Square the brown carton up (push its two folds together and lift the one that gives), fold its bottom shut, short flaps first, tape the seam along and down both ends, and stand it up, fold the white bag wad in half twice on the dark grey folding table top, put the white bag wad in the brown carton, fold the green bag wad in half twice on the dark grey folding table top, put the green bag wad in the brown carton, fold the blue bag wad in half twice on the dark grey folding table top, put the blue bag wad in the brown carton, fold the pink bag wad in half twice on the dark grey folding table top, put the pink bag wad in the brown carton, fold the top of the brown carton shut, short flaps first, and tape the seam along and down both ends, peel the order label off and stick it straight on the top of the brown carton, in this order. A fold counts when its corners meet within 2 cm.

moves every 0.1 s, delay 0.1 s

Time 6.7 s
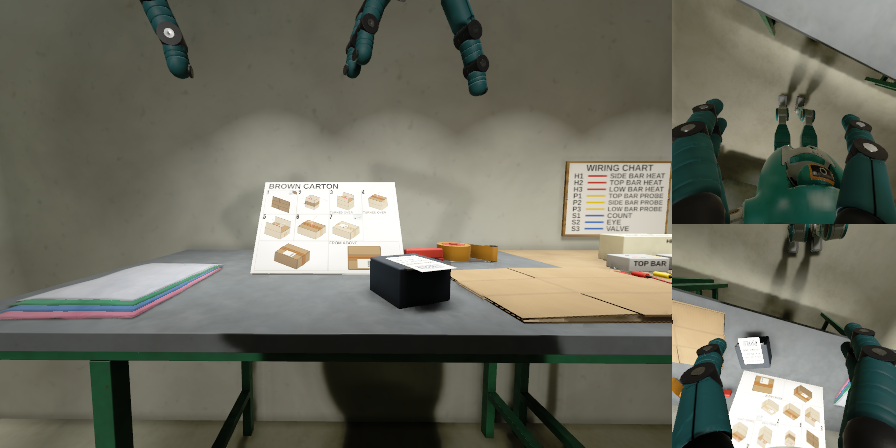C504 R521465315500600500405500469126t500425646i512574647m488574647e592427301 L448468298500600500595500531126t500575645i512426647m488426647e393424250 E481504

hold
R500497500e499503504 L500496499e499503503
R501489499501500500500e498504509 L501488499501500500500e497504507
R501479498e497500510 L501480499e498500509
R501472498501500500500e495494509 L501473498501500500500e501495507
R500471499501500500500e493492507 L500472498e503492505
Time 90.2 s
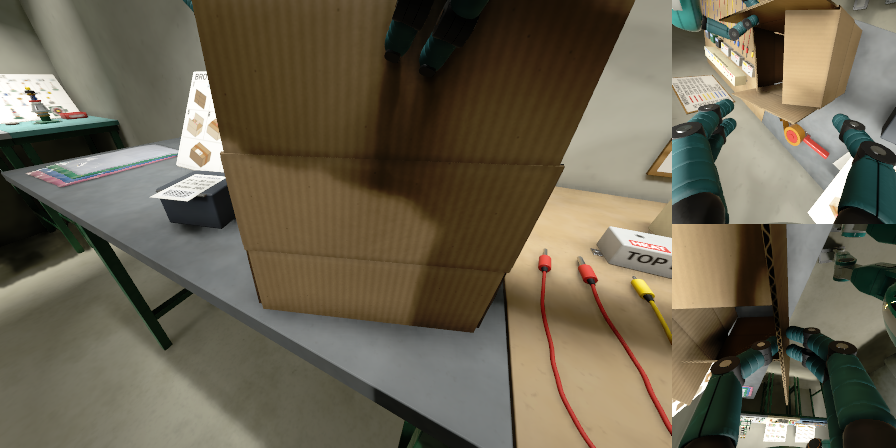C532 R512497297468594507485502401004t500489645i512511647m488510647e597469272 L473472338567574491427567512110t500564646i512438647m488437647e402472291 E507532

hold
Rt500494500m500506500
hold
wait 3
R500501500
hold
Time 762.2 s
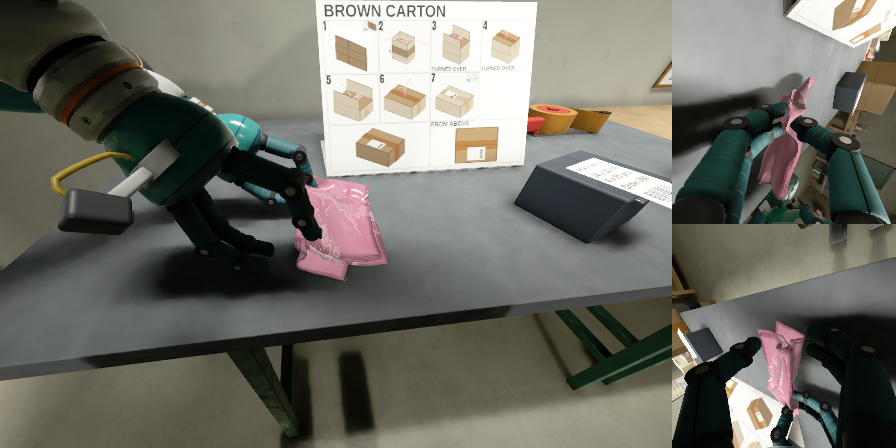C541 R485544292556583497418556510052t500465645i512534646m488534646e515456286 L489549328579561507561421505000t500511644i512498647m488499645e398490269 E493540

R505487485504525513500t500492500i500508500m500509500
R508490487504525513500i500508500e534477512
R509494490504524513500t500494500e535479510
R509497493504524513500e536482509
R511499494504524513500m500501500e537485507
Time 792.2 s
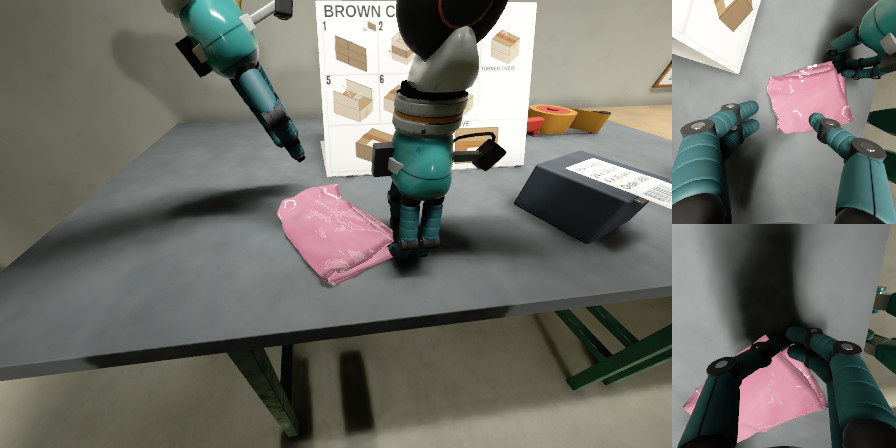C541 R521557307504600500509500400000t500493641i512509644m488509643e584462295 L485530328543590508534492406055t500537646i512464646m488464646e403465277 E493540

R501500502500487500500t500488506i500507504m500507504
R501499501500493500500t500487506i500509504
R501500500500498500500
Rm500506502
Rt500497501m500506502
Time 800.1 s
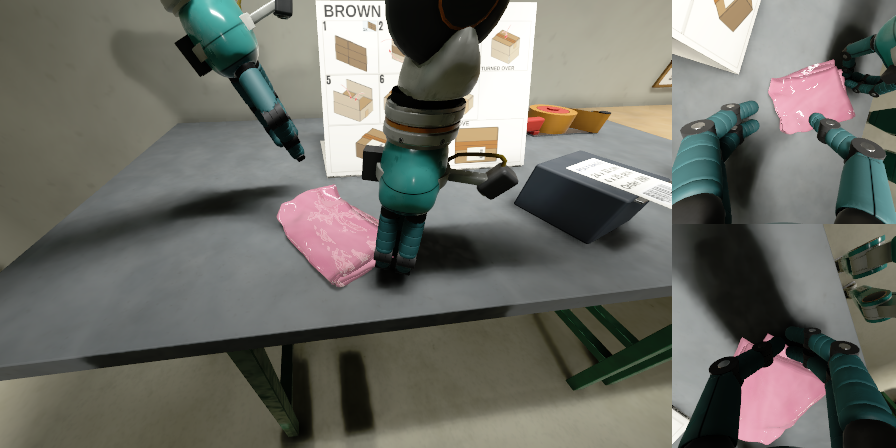C541 R518557301503600501467502406000t500493642i512509644m488508644e582462296 L485530328543590508534492406055t500537646i512464646m488464646e403465277 E493540

Rt500497502i500502501m500502502
hold
Rt500498501i500501501
Ri500501501m500503502
R500500500t500497502i500501501m500504502
R500495500
R500491500t500498501m500503501
R500489501
R501490501i500501500m500501500
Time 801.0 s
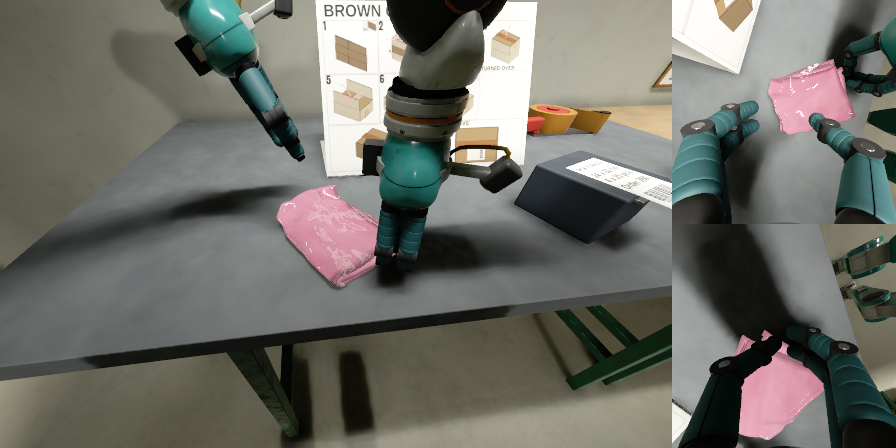C541 R518555301503600501467502406005t500489645i512511646m488510646e582461296 L485530328543590508534492406055t500537646i512464646m488464646e403465277 E493540

R501493502t500494501i500506501m500506501
R500495503t500486501i500513501m500514501
R500496503t500483500i500515500m500516500
R501496503
R501497503i500507499
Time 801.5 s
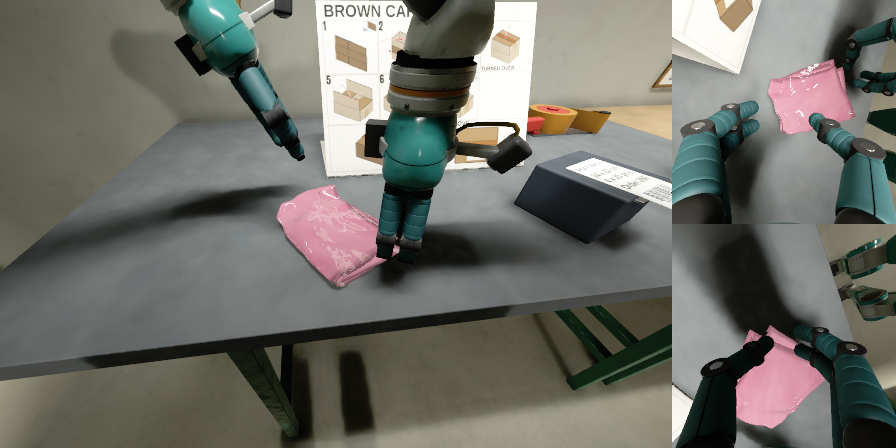C541 R518551302503600501467502406027t500477646i512521647m488522647e583459296 L485530328543590508534492406055t500537646i512464646m488464646e403465277 E493540

R501497503i500503500
R501496504
R501496504
R501497503
R501497503
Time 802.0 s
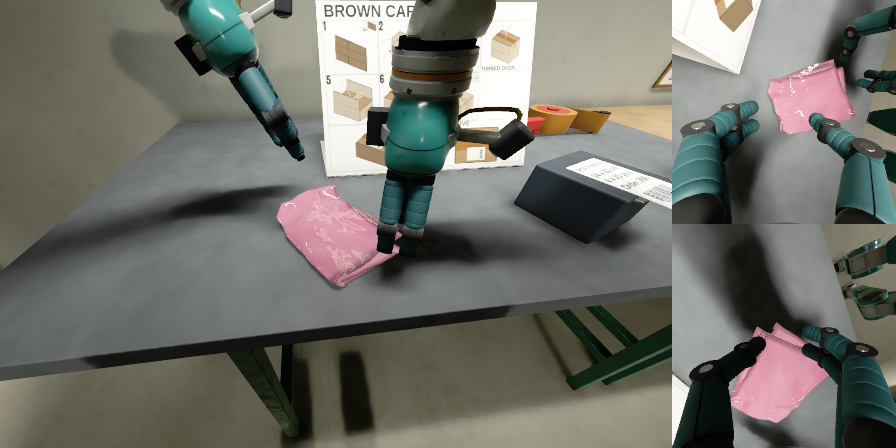C541 R519549304503600501467502406040t500471645i512528647m488528646e584458295 L485530328543590508534492406055t500537646i512464646m488464646e403465277 E493540

hold
hold
hold
R501503501499496500500t500501500i500499500
R501506503499492500500t500507498i500494499m500495499
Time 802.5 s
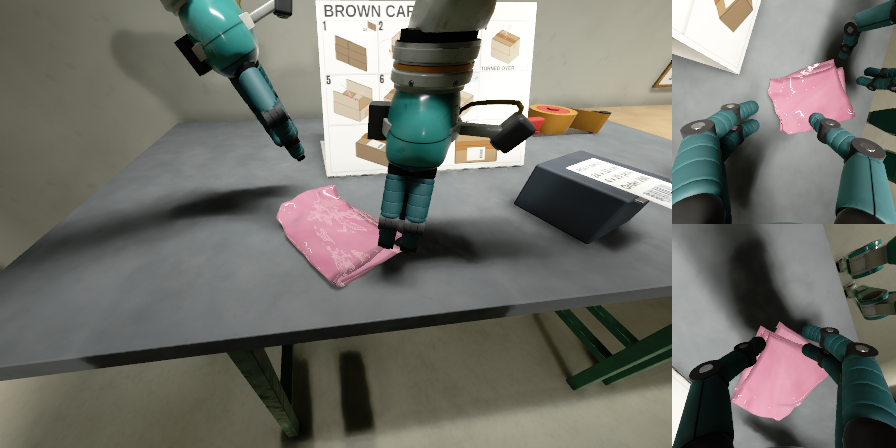C541 R519548305503600501467502406040t500471645i512528647m488528646e584457295 L485530328543590508534492406055t500537646i512464646m488464646e403465277 E493540

R501508505500491500500t500503500i500497500m500497500
R501507505500492500500t500508498i500494498m500494499
R502507504499492500500t500499501i500501500m500500501
R501506504499492500500
R501504503500495500500i500502501
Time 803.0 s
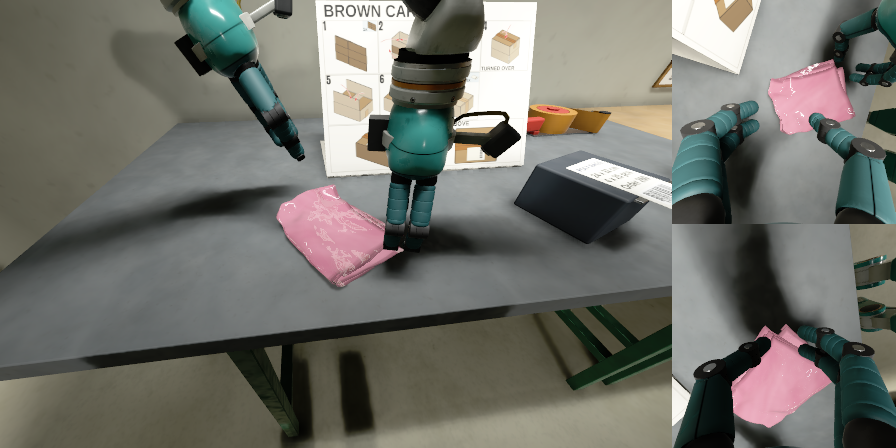C541 R519552307503600500480501402029t500477644i512523646m488524646e584459295 L485530328543590508534492406055t500537646i512464646m488464646e403465277 E493540

hold
hold
hold
R500506500
R500511500e496504502
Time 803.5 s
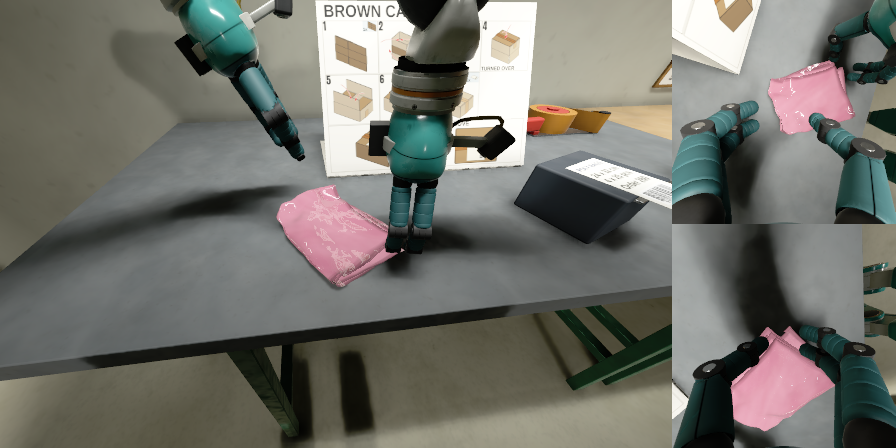C541 R520553308503600500486500401033t500474645i512525647m488525647e584460295 L485530328543590508534492406055t500537646i512464646m488464646e403465277 E493540

R500512500
R499508501
R500504500
hold
hold
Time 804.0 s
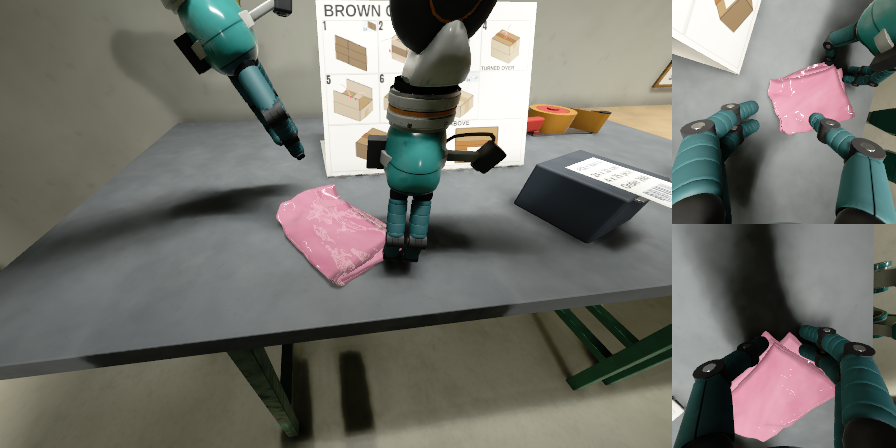C541 R520557308503600500486500401033t500474645i512525647m488524646e583462296 L485529328543590508534492406055t500537646i512464646m488464646e403465277 E493540

hold
hold
R501503501500499499500t500503499i500498499m500499500
R501503502500498499500t500510497i500493498m500494499
R502503502500497500500t500518494i500486496m500487497
R502503502500497500500t500524490i500481494m500481494
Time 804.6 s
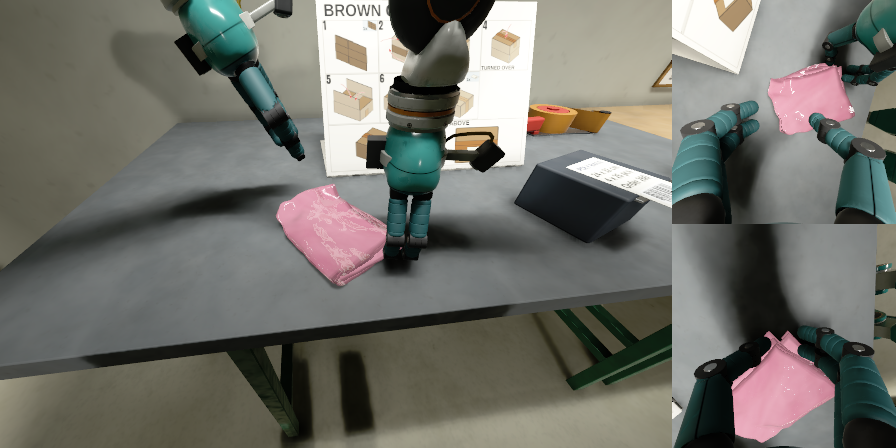C541 R520557308503600500488500401024t500480644i512521645m488521645e583462296 L485530328543590508534492406055t500537646i512464646m488464646e403465277 E493540

R502502502500497500500t500519492i500483495m500483495
R501500502500496500500t500511496
R501499502501496500500t500502502i500497501m500495500
R500500502501496500500t500497503i500501502m500498501
Rt500495504i500503502m500500501
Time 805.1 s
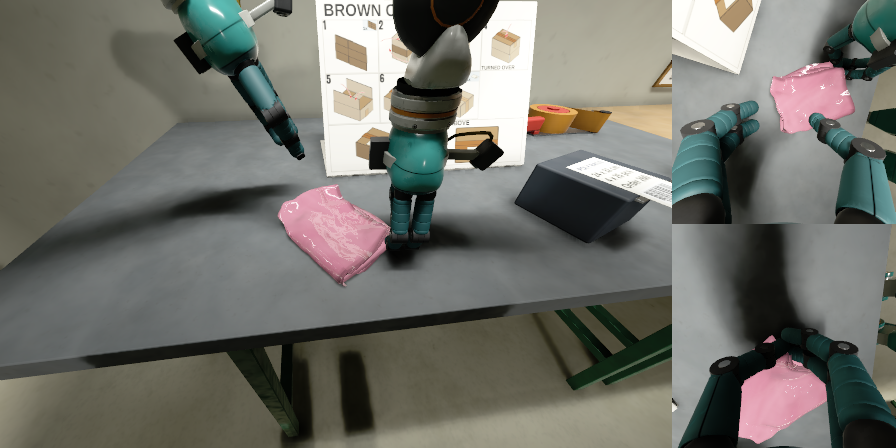C541 R520557309503600500494500400000t500497638i512505642m488508643e583462296 L485529328543590508534492406055t500537646i512464646m488464646e403465277 E493540

Rt500495504i500503502m500500501
Rt500495503i500504502m500502501
Rt500496502i500503502m500503502
Rt500497502
Rt500497502i500502501
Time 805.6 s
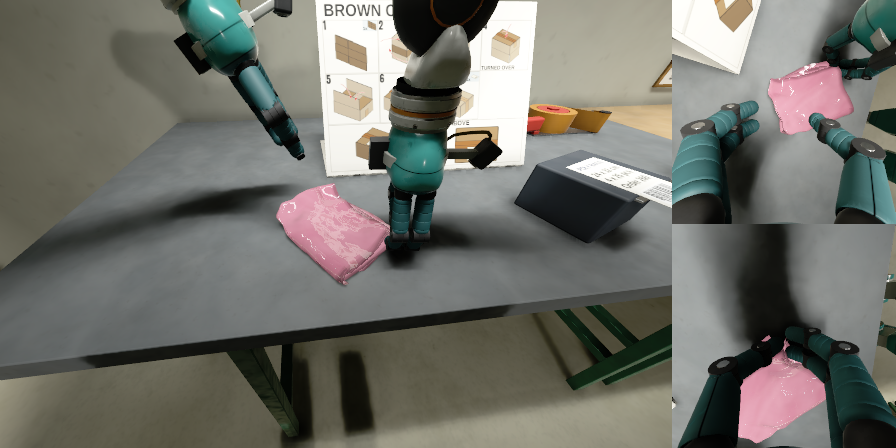C541 R520557309503600501496501400002t500490643i512510645m488509644e583462296 L485529328543590508534492406055t500537646i512464646m488464646e403465277 E493540

R501501500m500503502
hold
R500500500t500498501i500501501
R500498500t500498501
R500496500t500498501i500501501m500503502
Rt500495500i500504500m500506501
Rt500491500i500509500m500509500
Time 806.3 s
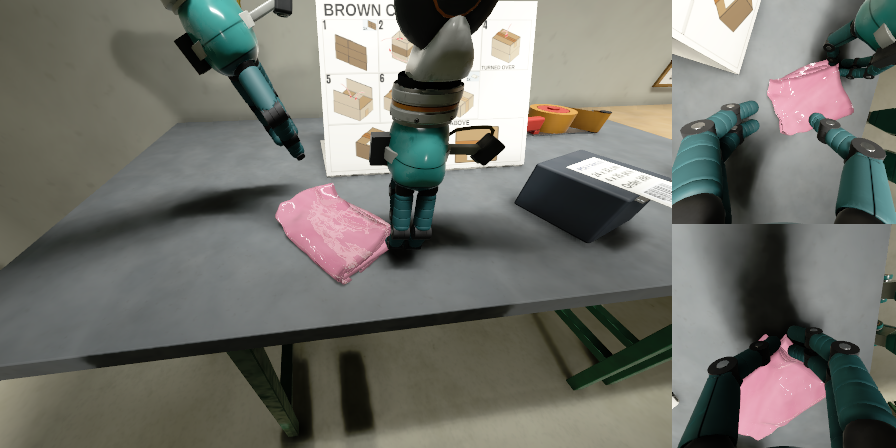C541 R520556309503600501496501400007t500487645i512512647m488512646e584461296 L485529328543590508534492406055t500537646i512464646m488464646e403465277 E493540

Rt500490500i500510500m500510500
R500500500t500492500
hold
Rm500502500
hold
hold
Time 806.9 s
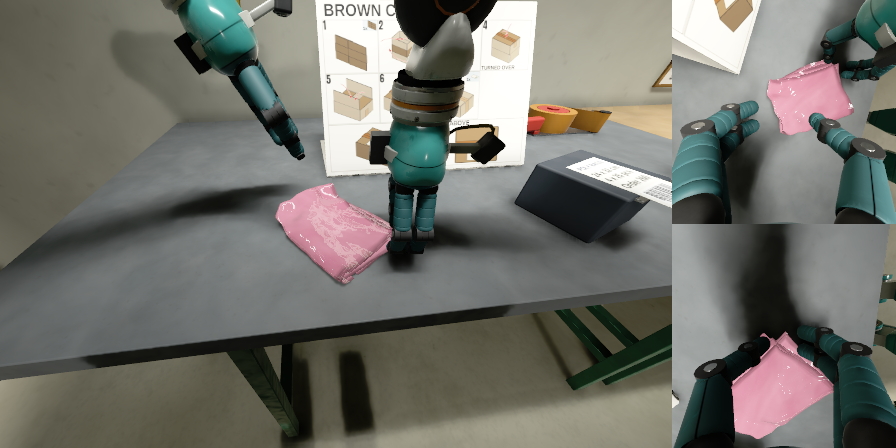C541 R520556309503600501496501400030t500476645i512523647m488523647e584461296 L485529328543590508534492406055t500537646i512464646m488464646e403465277 E493540

hold
hold
R500499500
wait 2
R501498499t500493500i500507500m500507500
R501493499
R501488498
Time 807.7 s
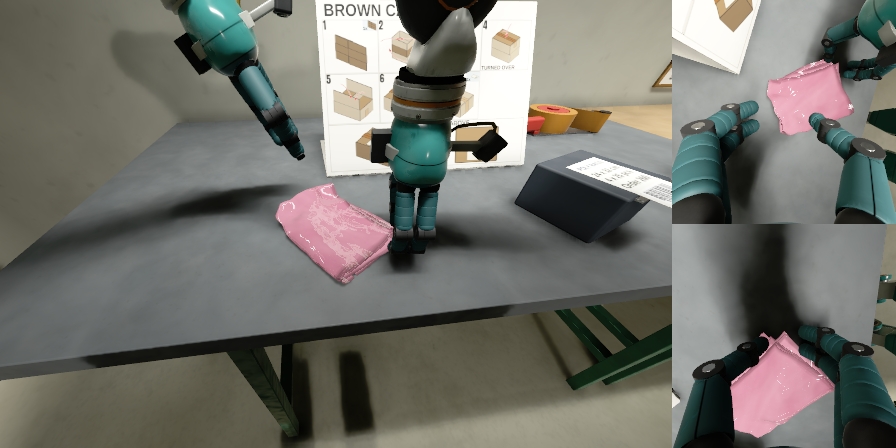C541 R521555309503600500496501400036t500472645i512526647m488526647e584461296 L485530328543590508534492406055t500537646i512464646m488464646e403465277 E493540

R502487498
R502487498
R501487498
R501489498
hold
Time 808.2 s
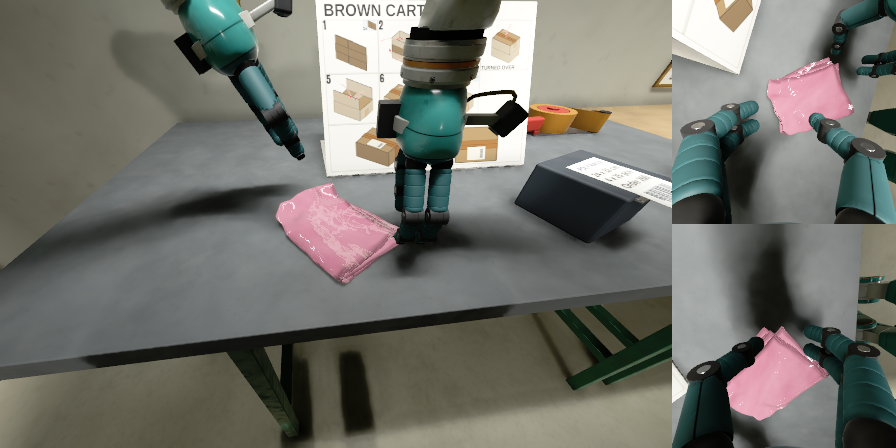C541 R521548308503600501496501400044t500469645i512530647m488530647e586457295 L485530328543590508534492406055t500537646i512464646m488464646e403465277 E493540

R501499500
hold
R500500500
R500501501499502501500t500506500i500493500m500493500 L500503498
R500503503498505505500t500511500i500488500m500488500 L501510491498501499500
R501505504498508508500t500511500 L502516486496502498500
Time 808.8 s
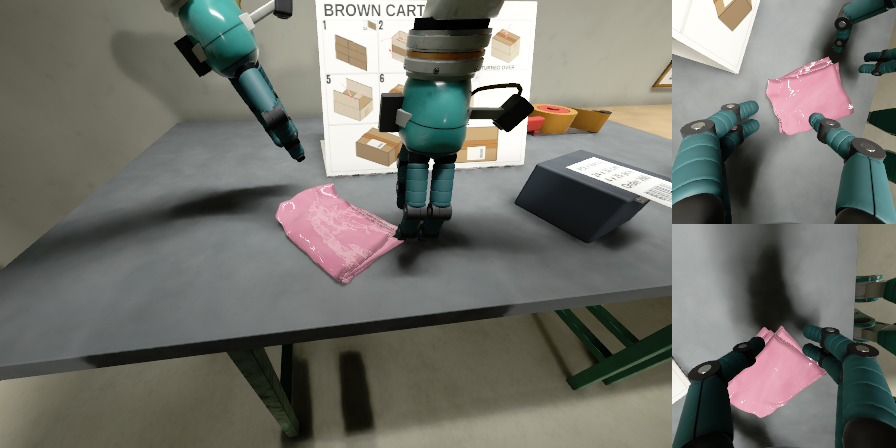C541 R522547308502600500494500400038t500472645i512527647m488527647e587456294 L485531327543590507533492406055t500537646i512464646m488464646e403465277 E493540

R502505505498510509500t500505499i500496499m500496499 L503518484496502498500
R502505505498510510500t500501500i500498500m500498500e516504493 L503518484497502499500
R501505505498510510500t500504499i500496499m500496499 L503519483497502499500
R501505505498510510500t500513496i500489497m500489497 L503519483496502498500
R502506504498510509500t500500501i500499500m500500501 L502519484496501498500
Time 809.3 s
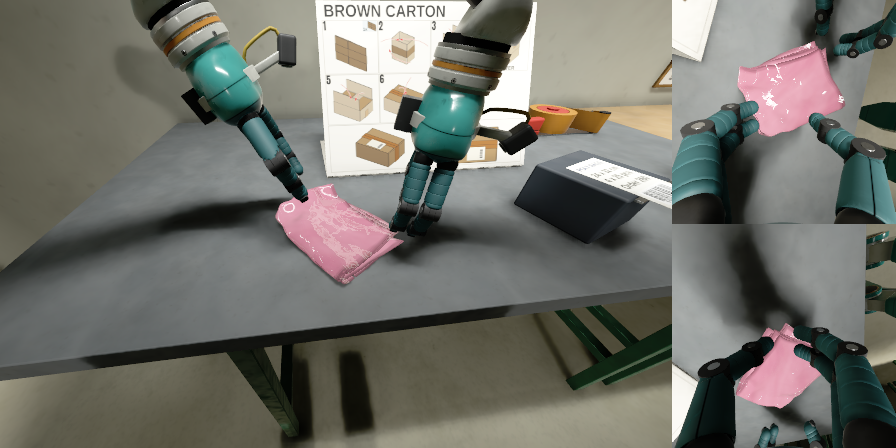C541 R522550311484599497477493403019t500481644i512517646m488517646e595459291 L487541318546589500529485406055t500537646i512464646m488464646e401471276 E493540

R502506505498509509500t500506498i500494498m500495498 L502515487497501499500
R501505505498509510500t500495503i500505502m500504502 L501508493498501499500
R501506504498510510500m500503501 L501502498
R501506504498510509500t500496502
R501505504498508508500
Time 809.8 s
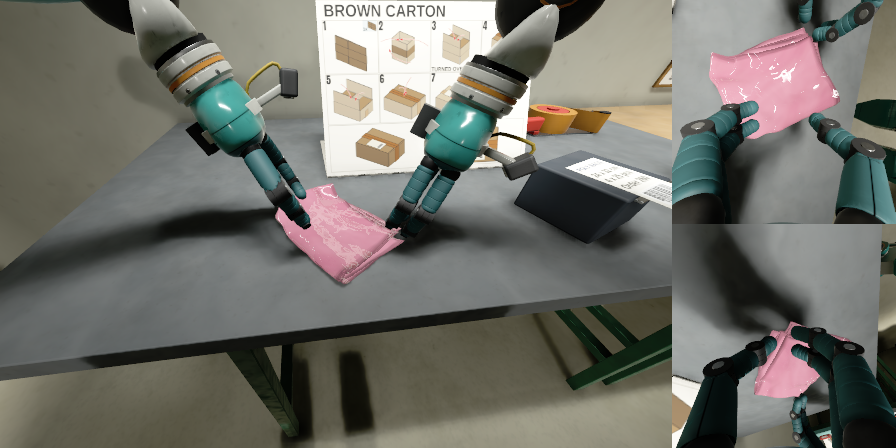C541 R522553313466594498461484409016t500483646i512516646m488516646e603464287 L487546314547588495528480406055t500537646i512464646m488464646e401475275 E493540

Rt500499500
R501501501500501501500
hold
R500500500
R500501500 L500503500
R499505499 L500511500
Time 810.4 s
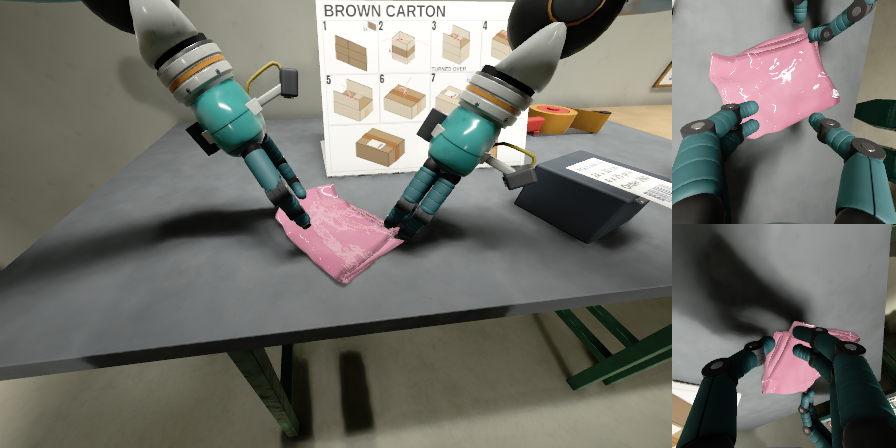C541 R522554314461592499457481412018t500482646i512517647m488517647e606466285 L487546314547588495528480406055t500537646i512464646m488464646e401475275 E493540

R498508499500501500500 L500517500
R499507500 L500514500
R500505500 L500507500
hold
hold
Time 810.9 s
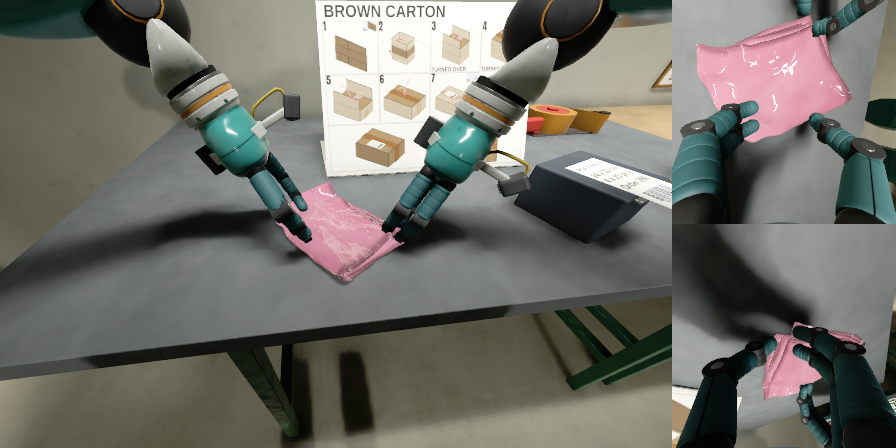C541 R522556315461592500457481412016t500484645i512517647m488517647e605468285 L487551314547588495528480406055t500537646i512464646m488464646e402479275 E493540

Rt500497501 L500501500m500499501
hold
Rt500496502
hold
R500503498t500498501i500499500m500499500
Rt500505498i500494498m500495498
R500503497t500512495i500489496m500490496
R499503497499500501500t500516493i500486495m500487495
R499500498499501501500t500511496i500491497m500491497
R500500499498501501500t500507498i500493498m500493498
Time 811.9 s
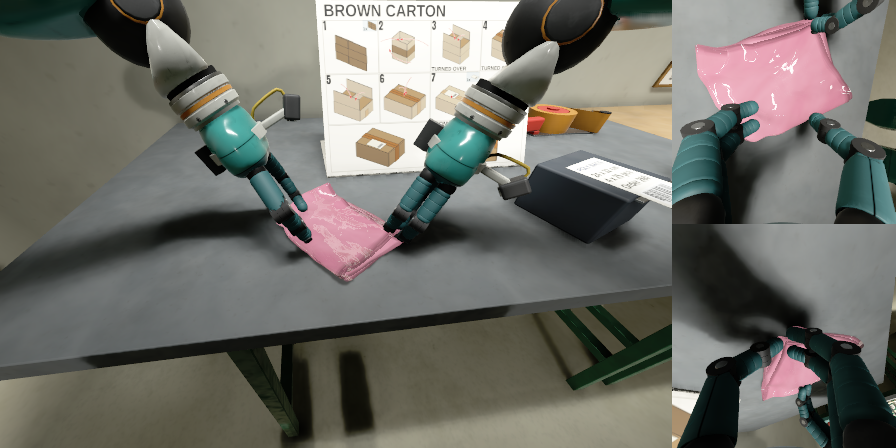C541 R521557314460592499457481412000t500493641i512508644m488508643e605468285 L487551314547588496528480406055t500537646i512464646m488464647e402479275 E493540

R500500500498501501500t500499502i500500501m500500501
R500500500498501501500t500497502
R499500499498501501500t500498502i500500501m500500501
R499500499498501501500
R500500499498501502500t500499501m500500501
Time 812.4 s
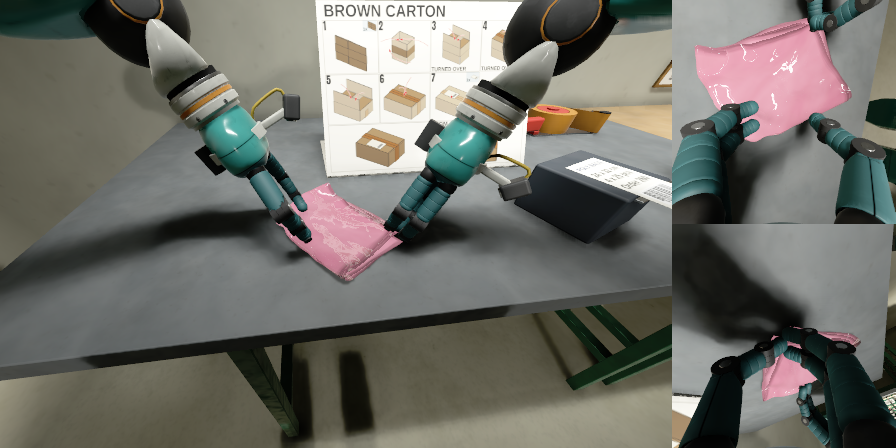C541 R521557313459591497455477414000t500495641i512506644m488506644e606469285 L487551314547588496528480406055t500537646i512464646m488464647e402479275 E493540

R500500499498501502500t500499501i500500501 Lm500498500
R500501499497501502500t500502500i500498500m500498500
R500501499496501502500t500505498i500495498m500495498
R500501500496502503500t500507497i500494498m500494498
R500501500496502503500t500505498i500495498
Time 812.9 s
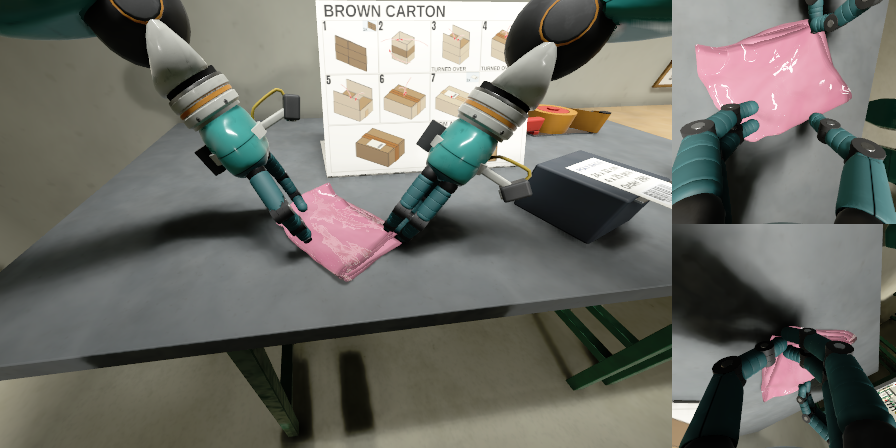C541 R521557312456589493454471416000t500495642i512505644m488505644e606470284 L487551314547588495528480406055t500537646i512464646m488464647e402479275 E493540

R500500500497501502500
R500500500498501501500
Rt500505498
hold
Rt500506497i500495498m500495498
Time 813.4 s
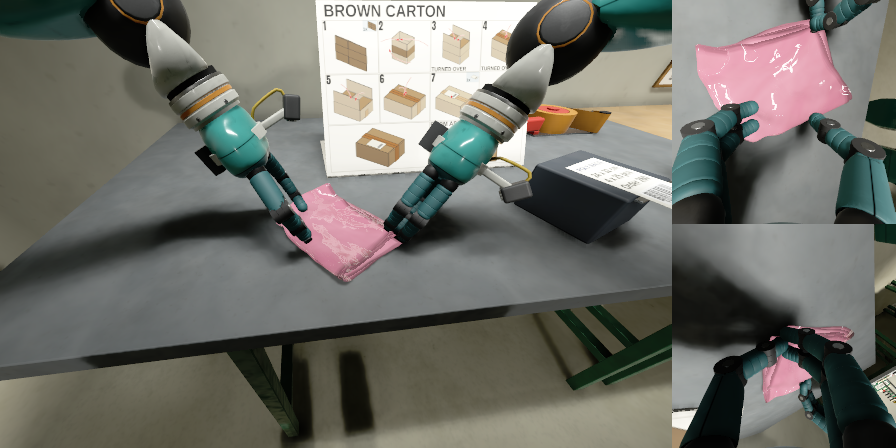C541 R521557312452587490453466419000t500496642i512504644m488504644e607472283 L487551314547588495528480406055t500537646i512464646m488464647e402479275 E493540

Rt500507497i500494498m500494498
hold
Rt500508496i500493497m500494497
Rm500493497
R500499500
R500495500t500508496i500493497m500493497
R500491500501500499500t500507496i500494497m500494497
R501491500503501498500t500500499i500500499m500501499e500487501
R501494500504503497500t500490502i500510501m500510501
R501496500505504496500t500485503i500514502m500513502
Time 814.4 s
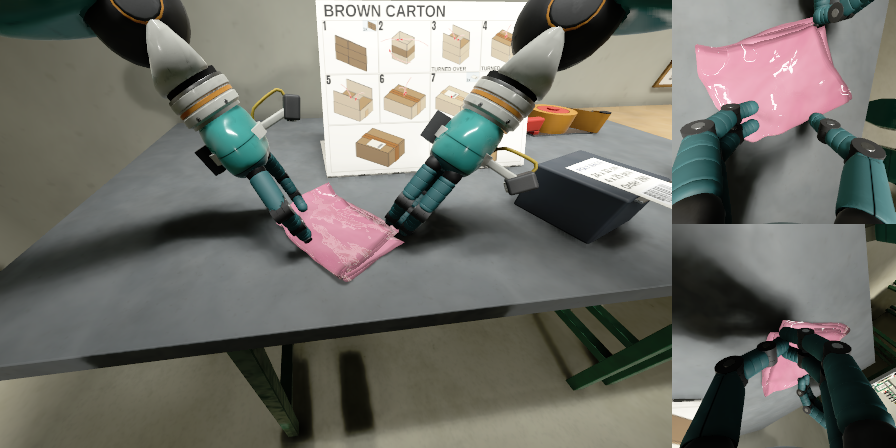C541 R521554312454588493452468418000t500496642i512504644m488504644e608468283 L487551314547588495528480406055t500537646i512464646m488464647e401479275 E493540

R501496500506504495500
R501495500506503495500
R501496500506504495500m500503501
R501496501506504495500
R501497501505503496500
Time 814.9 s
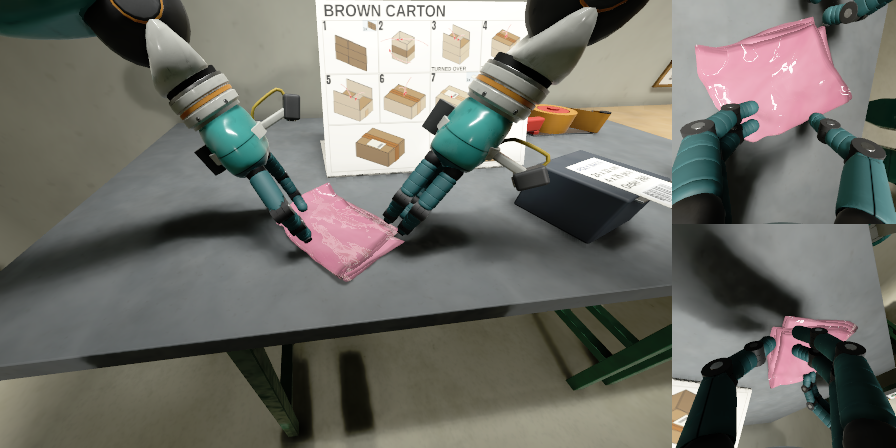C541 R522551313461592505444481419017t500482645i512517646m488516646e607463284 L487551314547588495528480406055t500537646i512464646m488464647e401479275 E493540

R500498500
hold
hold
R498502500500493499500t500502500i500498500m500497500
R497505500500485499500t500503499m500497499e493499505
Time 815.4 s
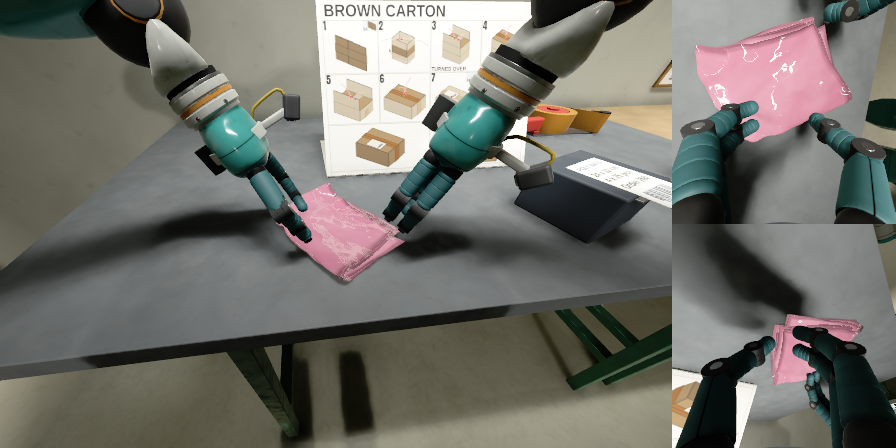C541 R522550313465593510442487420018t500482645i512517646m488517647e606461284 L487551314547588495528480406055t500537646i512464646m488464647e401479275 E493540

R496507499500482499500t500511496i500492497m500491497 Le501497501
R496507499500482498500t500502499i500498499m500498499
R497506500500482498500t500509497i500493498m500493498
R497506499500483498500t500497503i500501502m500503502
R498505500500489499500t500502500i500498500m500498500
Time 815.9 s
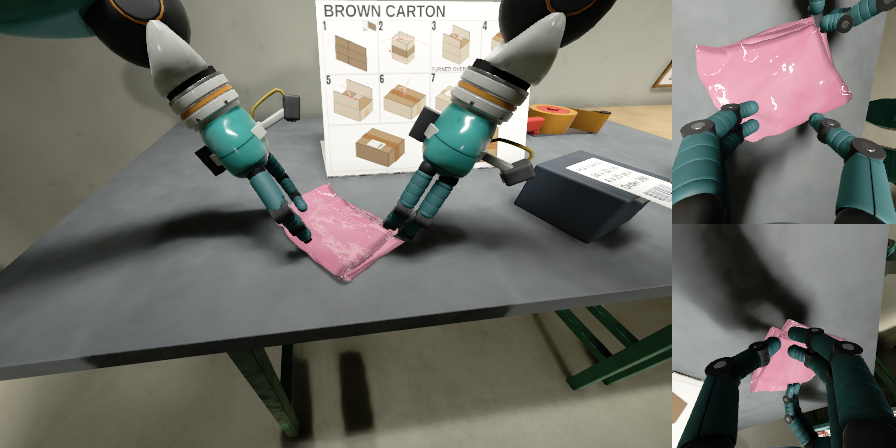C541 R521554312466594500469488406006t500489643i512512645m488511645e602463287 L487552314547588496528480406055t500537646i512464646m488464646e402478275 E493540

R499505500t500495503i500503502m500504502
R500505500t500497501i500502501
R500505500
Rm500501500
hold
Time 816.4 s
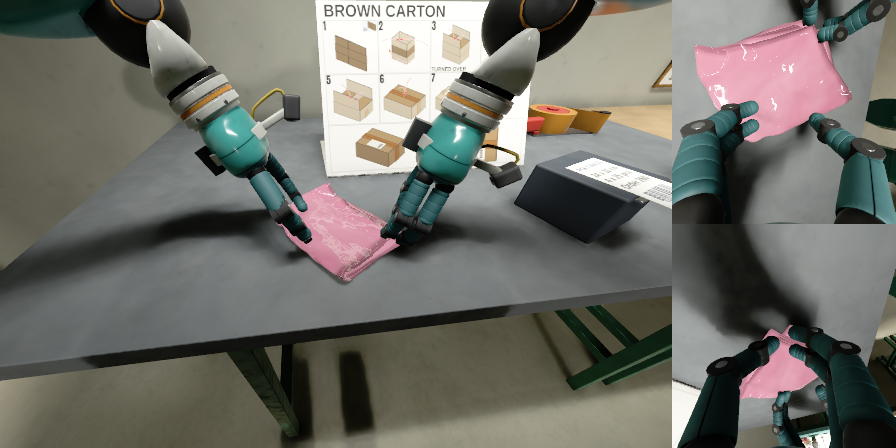C541 R520556312467594496478488403009t500486645i512513647m488513647e600465288 L487551314547588496528480406055t500537646i512464646m488464646e402478275 E493540

Rt500498501
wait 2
R501502500497500501500
R501502501495500501500t500499500
R500502500495500501500t500505498i500496498m500496498
Rt500510496i500492497m500492497
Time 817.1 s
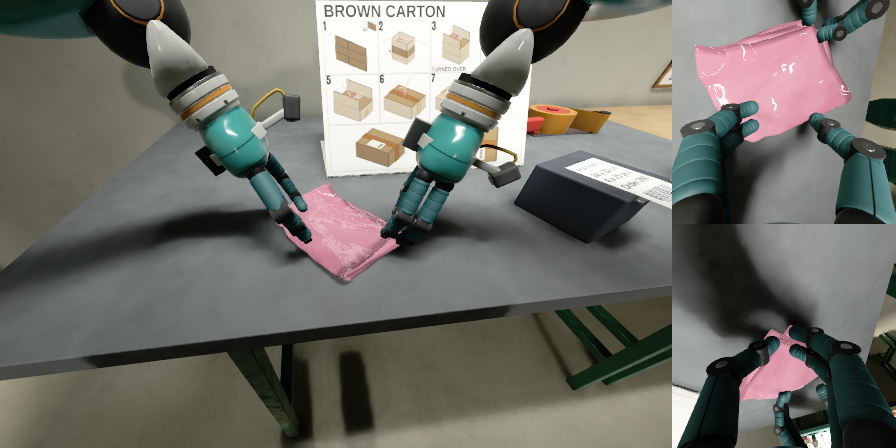C541 R520556312466594492478484404009t500487645i512513647m488513646e600466288 L487551314547588495528480406055t500537646i512464646m488464646e402478275 E493540

R500502498t500513494i500489496m500489496
R500501499499501500500t500513494i500489496m500489496
R500500499498501500500t500514493i500488495m500488495
R500500499498501501500t500511495m500490496
Rt500509496i500492497m500492497
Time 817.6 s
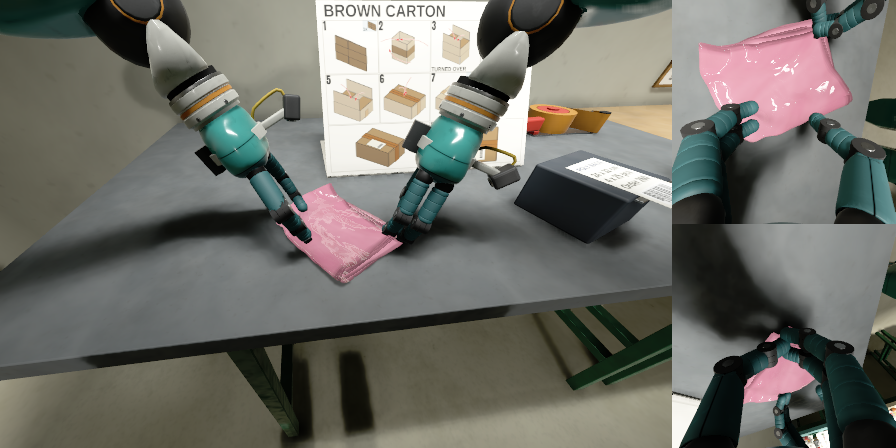C541 R520557312465593490477481405000t500499640i512504643m488504643e600467288 L487551314547588495528480406055t500537646i512464646m488464646e402478275 E493540

R500500500499501501500t500506498i500494498m500494498 Lm500499501
R500500500499500500500t500503499i500496499m500496499
Rt500501500i500498500m500498500
Rt500497502i500501501m500501501
Rt500496502i500502501m500502501
Ri500502501 Lm500498500
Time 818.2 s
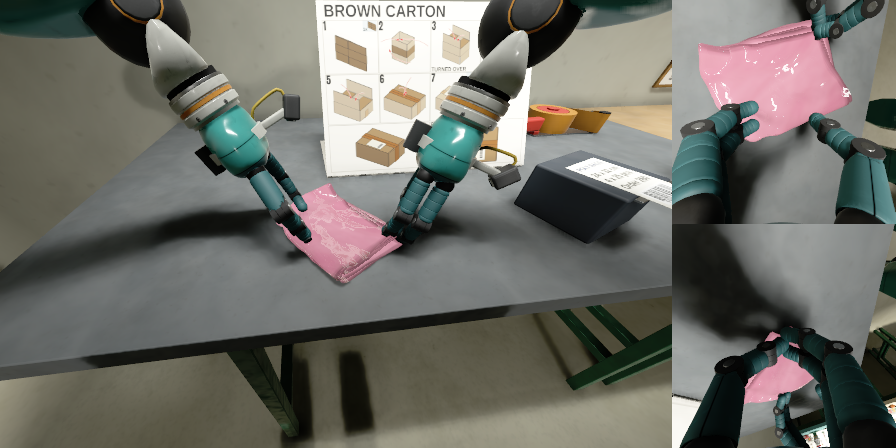C541 R520557311465593489477479405000t500496643i512505645m488505645e601467288 L487551314547588496528480406055t500537646i512464646m488464647e402478275 E493540

hold
Rt500498501
Ri500502502m500501501
R500500500t500498502i500503502
R500496500t500496502i500504502m500503501
R499493500500501500500t500494501i500507501m500505500
R499494501501503499500t500493501i500507501m500506501
R499497502501504499500m500505500
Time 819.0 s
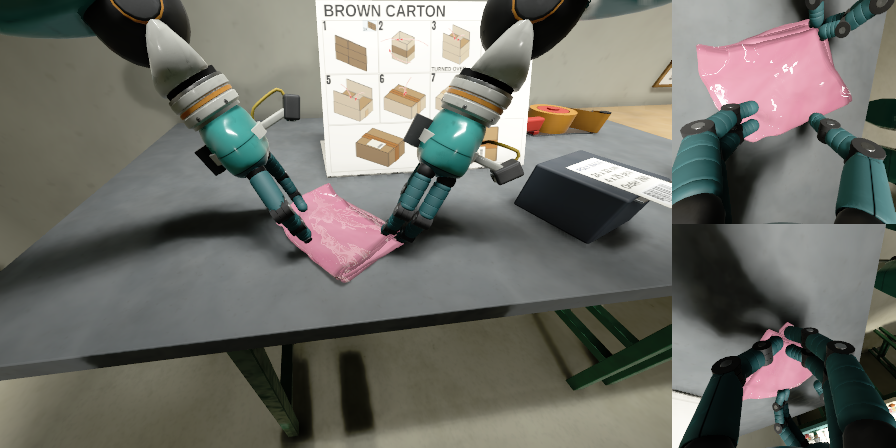C541 R520555311465593489476480405003t500490645i512509646m488510646e601466288 L487551314547588495528480406055t500537646i512464646m488464647e402478275 E493540

R499499502501505498500t500497500i500503500
R499500501501505498500
R499500501501505498500e496493502
R499500501501505498500
hold
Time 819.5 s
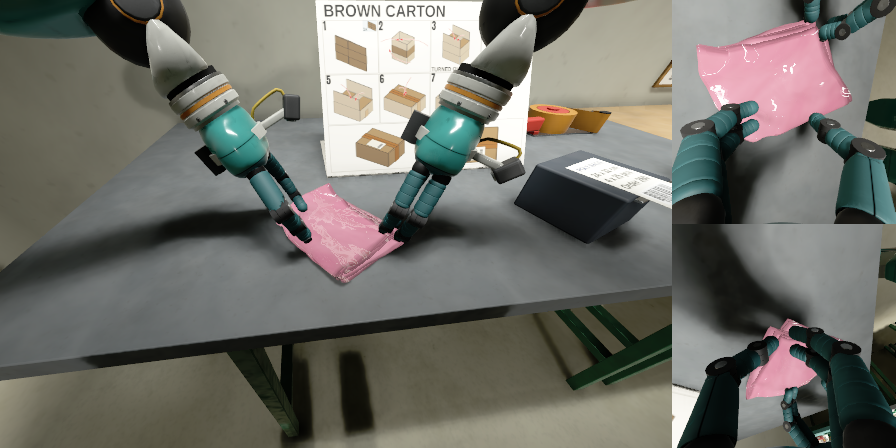C541 R519554312467594494467483407011t500486645i512513646m488513646e600464289 L487551314547588496528480406055t500537646i512464646m488464647e402478275 E493540

hold
hold
R500503500501498500500
R499505499501496500500
R499506499
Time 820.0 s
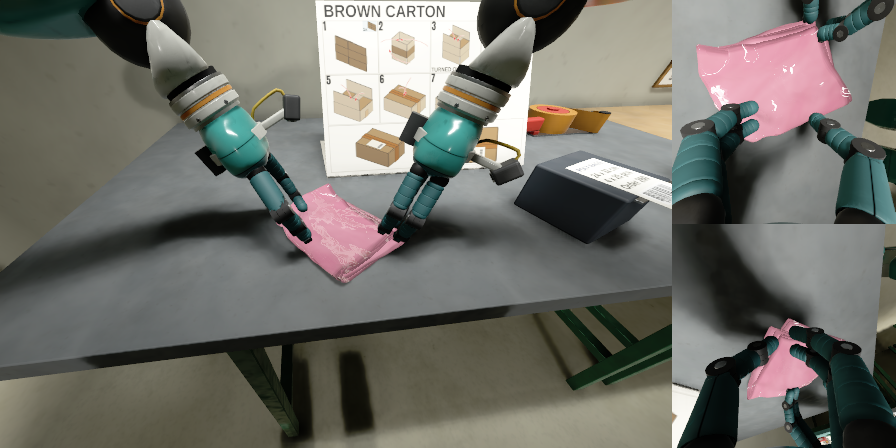C541 R519555312468595495467484407011t500485645i512513646m488514646e599463289 L487552314547588495528480406055t500537646i512464646m488464647e402478275 E493540

R500504500
R500503500
R500504500500500499500
Rt500499501
Rt500498501
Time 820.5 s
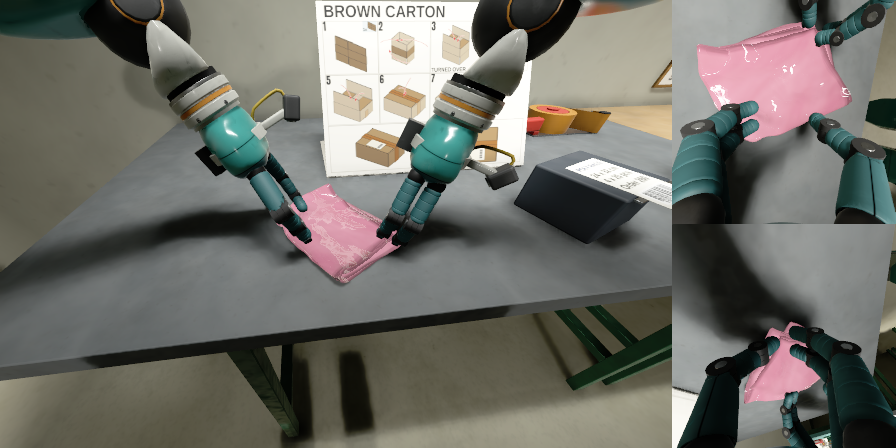C541 R519556312468595495468484406009t500487645i512513646m488514646e598464289 L487552314547588496528480406055t500537646i512464646m488464647e402478275 E493540

Lm500499500
Rt500496502
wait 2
R501504499503501499500t500496502
R500503498506502498500t500495502
R500503498
hold
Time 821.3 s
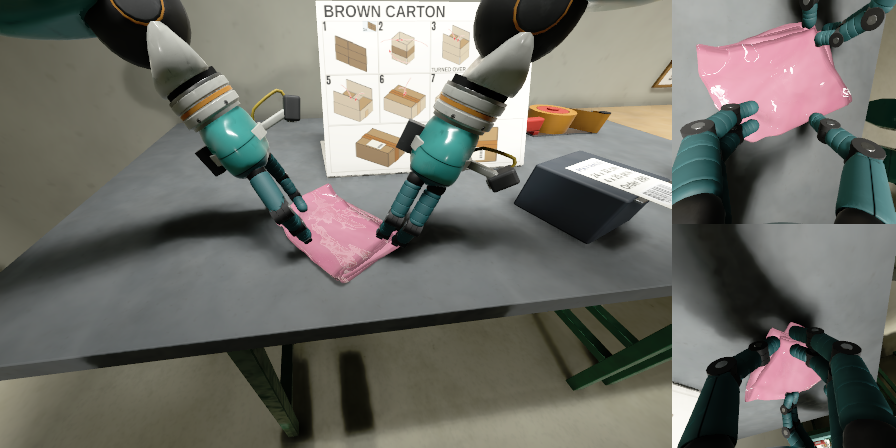C541 R519556312470595500467490406009t500487645i512513646m488514646e598463289 L487552314547588495528480406055t500537646i512464646m488464646e402478275 E493540

R501503500500500499500t500495502
Ri500501501
hold
Rt500494502
Rt500501501i500497500m500496500
Rt500509497i500494498m500494498
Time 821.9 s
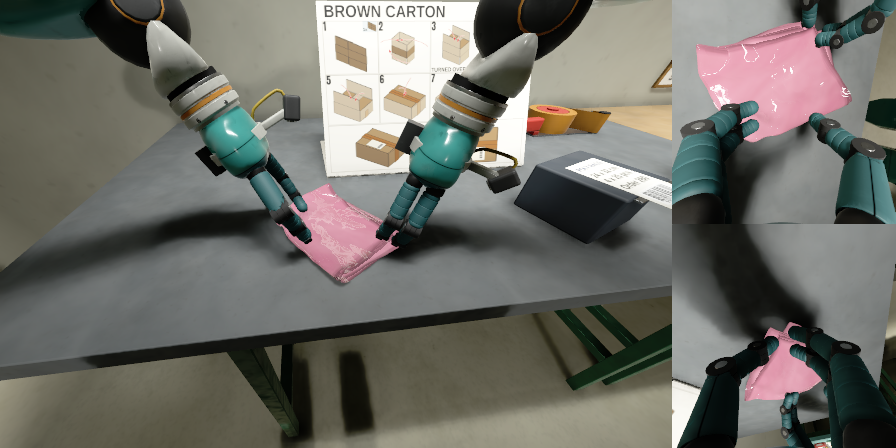C541 R519556312471596501467491406010t500485645i512513646m488513646e598463290 L487552314547588495528480406055t500537646i512464646m488464646e402478275 E493540

R501504499499500500500t500519491i500486494m500486494
Rt500523488i500482492m500483492
R500502499499500500500t500514493i500488495m500489495
Rt500507497i500493498m500495499
R500502499499500501500t500501500i500497500m500498500
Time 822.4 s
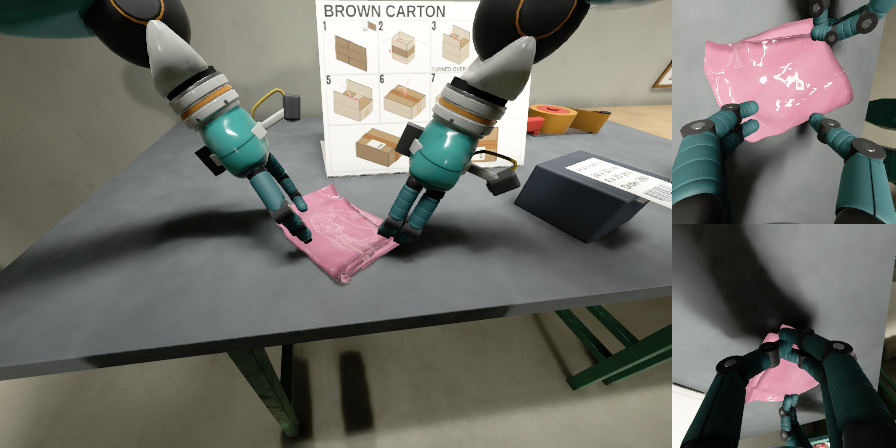C541 R519557311471596500467490406000t500501640i512502642m488503643e598463290 L487551314547588495528480406055t500537646i512464646m488464646e402478275 E493540

Rt500496503i500503502m500502502
Rt500494504i500505503m500503502
hold
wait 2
R500498499t500495503i500505503
R500495499m500503502 Lm500499501
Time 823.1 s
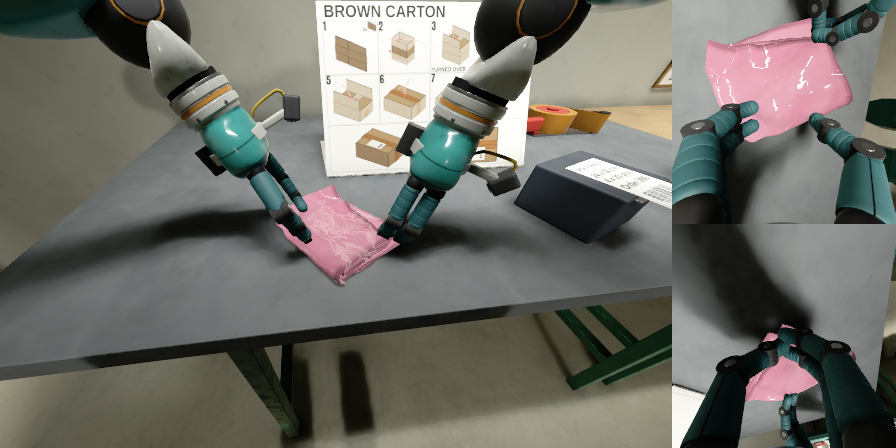C541 R519557311470595500467489406000t500498642i512502644m488505645e598463289 L487552314547588495528480406055t500537646i512464646m488464646e402478275 E493540

R500493501500502500500t500491503i500508502m500506502
R500493501500503499500t500484503i500514502m500512502
R500495500501505499500t500480503i500516502m500515501
R500497500501507500500t500486501i500513501m500512500
R501497501501507500500i500508500
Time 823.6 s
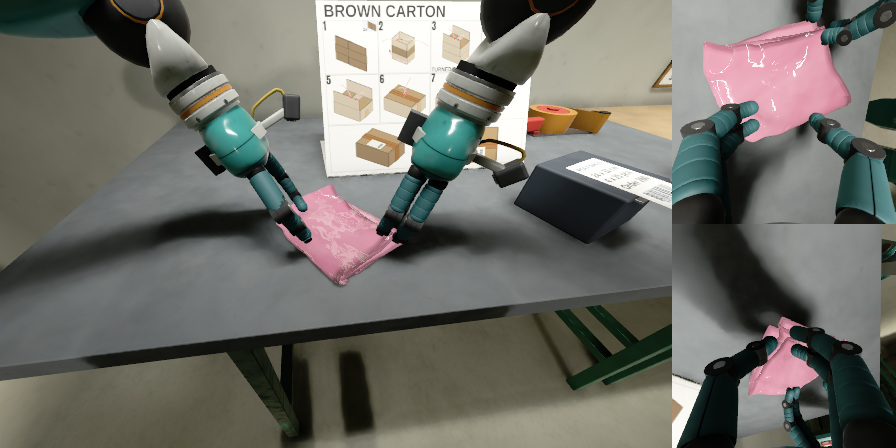C541 R519554311471596502461490408018t500481646i512516647m488517647e599461289 L487551314547588496528480406055t500537646i512464646m488464647e402478275 E493540

R501497501501507500500e500494500
R501497501501508500500
R501497501501508499500 Lm500498500
R501497501501507499500
R500497500501507500500 L500501500
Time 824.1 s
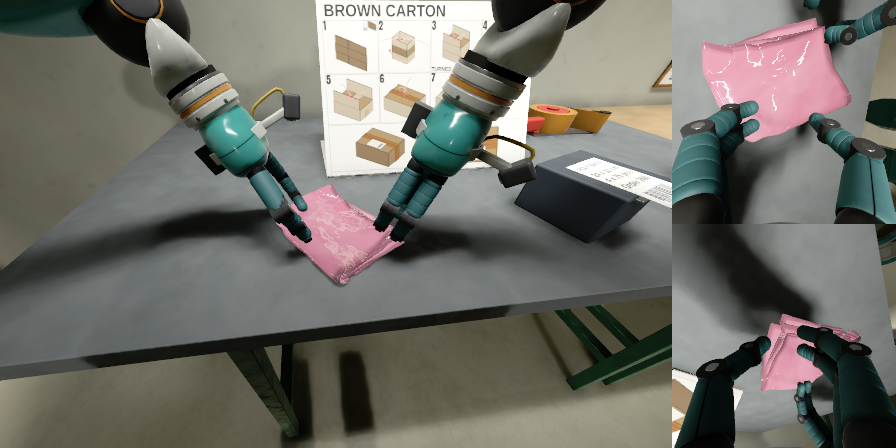C541 R520552312472596508449492415028t500477646i512522647m488522647e599459289 L487551314547588496528480406055t500537646i512464646m488464647e402478275 E493540

R501497500501508500500
R501498501500507499500
R500499501500504499500 Lm500499500
hold
hold
